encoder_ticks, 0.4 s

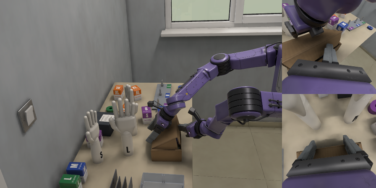R joints 79 10 82 64 33 67 48, 685 -13 72, 59 3 -81, 5 -100 0, 90. L joints 107 19 39 110 -30 43 125, 539 -24 107, 66 -61 -44, -68 -73 2, 0. Torso joints 769. Base. Camera 507 1106 896, 16 -87 -47, -99 -15 -6
2945,2162,2977,2771,2420,2807,2590,90,3266,2267,2490,3301,1706,2542,3472,0,769,0,0,2048

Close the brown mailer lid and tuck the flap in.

2939,2183,2957,2825,2327,2789,2685,90,3239,2260,2489,3285,1694,2556,3470,0,769,0,0,2048
